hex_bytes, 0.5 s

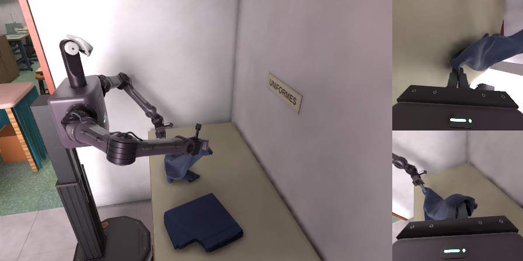R 8 735 1096, 14 48 86, 99 1 -17, 3. L -222 991 1441, 34 59 -73, 14 -80 -58, 3. Base. Camera 1033, -1 52 86, 100 1 0

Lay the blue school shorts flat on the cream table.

580B0EAAA6BE626712F608037F2813800800800FFC800800800
